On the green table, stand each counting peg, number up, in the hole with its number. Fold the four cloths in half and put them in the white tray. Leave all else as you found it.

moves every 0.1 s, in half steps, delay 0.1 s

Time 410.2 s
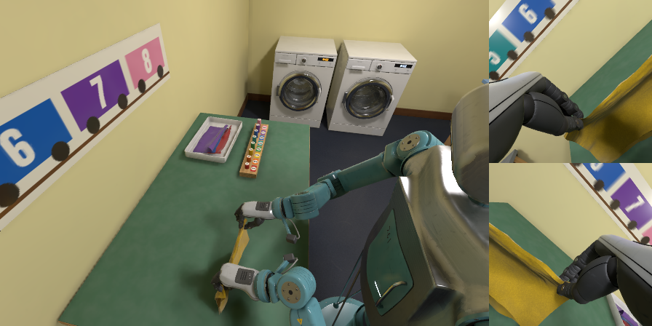C541 R497665367461592511412460523000t515535625i521549625m504551625e582661407 L484665320462592510588540476000t515461625i523450626m505451626e549662247

R457490518500500504500 L457490518501500506500
R457490518500500504500 L457490518
R457490518501500506500 L457490518501500506500
R457490518501500506500e483482506 L457490518501498506500
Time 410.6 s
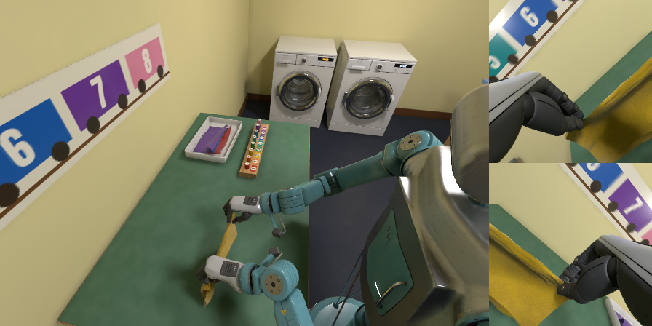C541 R486663372458590512413456523000t515535625i521549625m504551625e577658407 L473662325458590511587544476000t515461625i523450626m505451626e543660253

R457490518500498504500 L458492517501498506500
R457492518500498504500 L458492517
R457492518501500506500 L457492518500500504500
R457490518501500506500 L457488518501500506500
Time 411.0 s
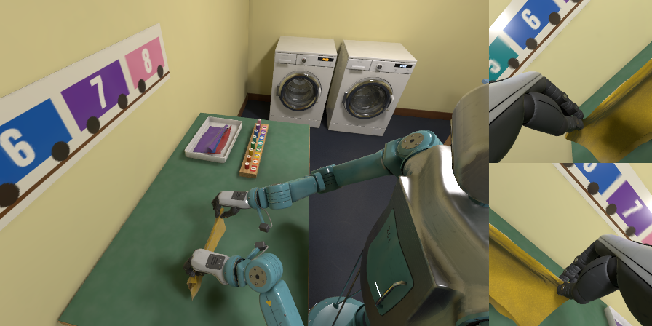C541 R477661375455589512414454523000t515535625i521549625m504551625e574655408 L465661328455589511586546477000t515461625i523450626m505451626e541658257

R457490518500500504500 L458490517503500505500
R457490518500500504500 L457490518503500505500
R457490518501500506500 L457490518501500506500
R457490518 L457492518e478478518
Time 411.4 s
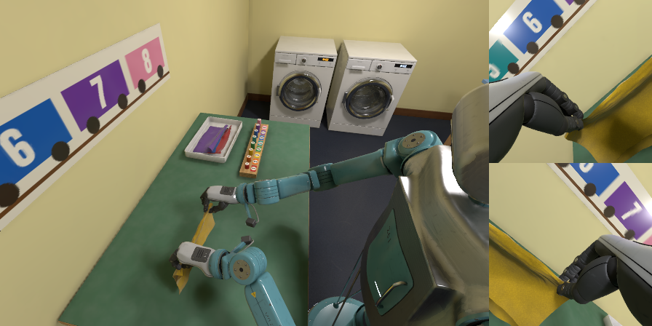C541 R468659379452587513416451522000t515535625i521549625m504551625e570651407 L455658332452587513584550478000t515461625i523450626m505451626e537655262

R457490518500500504500 L457490518500500504500
R457490518501500506500 L456490516501500506500
R458492519501500506500 L458490517
R457490518501500506500e479476497 L458490517500500504500
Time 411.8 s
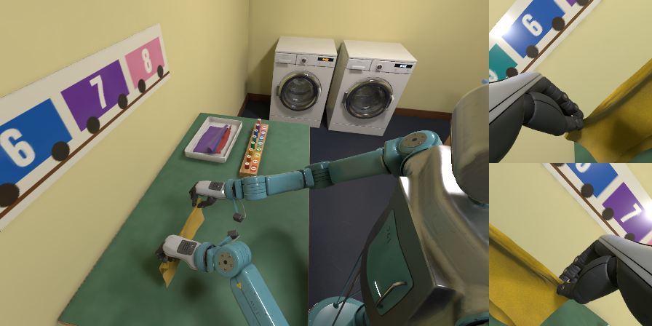C541 R457656383449585514418447522000t515535625i521549625m504551625e565647405 L445656336449585513582553478000t515461625i523450626m505451626e532649268

R457492518 L457490518501500506500
R458492517500498504500 L458492517501500506500
R463492516500498504500 L463492516502500503500
R468492513500500504500 L468492513502500503500
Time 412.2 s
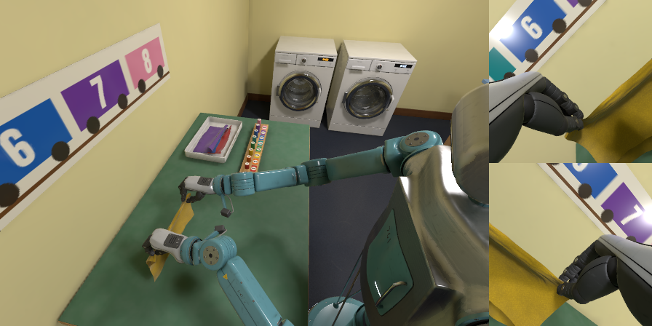C541 R449655386446583514419445521000t515535625i521549625m504551625e561643404 L437655340446583514580556479000t515461625i523450626m505451626e529645273

R478494509502500503500 L476494510
R485496507 L484498505
L494498501501500502500
hold
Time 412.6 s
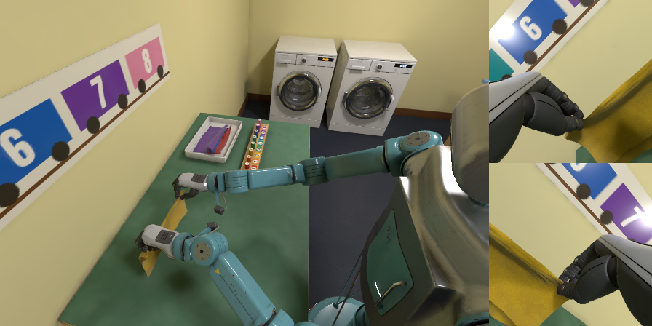C541 R444654388445582514420443520000t515535625i521549625m504551625e558640403 L432653342445582514580557479000t515461625i523450625m505451626e527641277

hold
R500500500 L500500500
hold
hold
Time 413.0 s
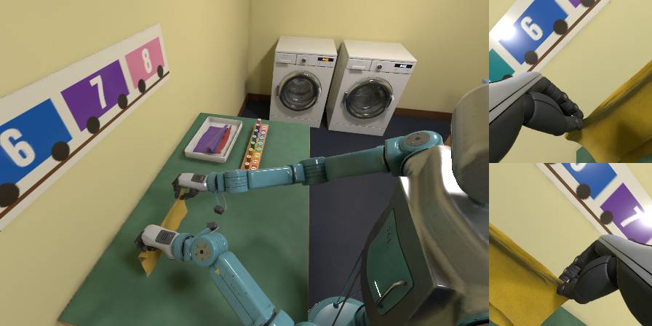C541 R444654388445582514420443520000t515535625i521549625m504551625e558640402 L432653342445582515579557479000t515461625i523450625m505451626e528641277

hold
hold
hold
hold
hold
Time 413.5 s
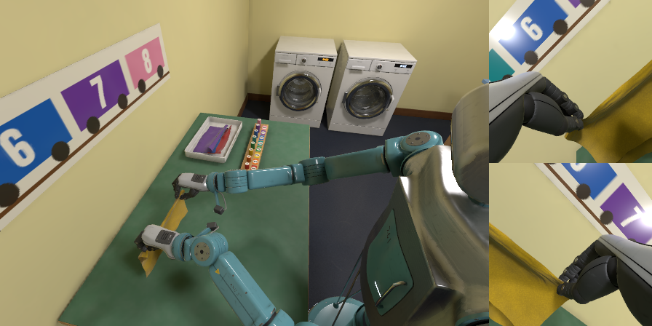C541 R444653388445582514420443520000t515535625i521549625m504551625e558640402 L432653342445582515579557479000t515461625i523450625m505451626e528641277

hold
B501496500
B502489500
B504482500
B505476500
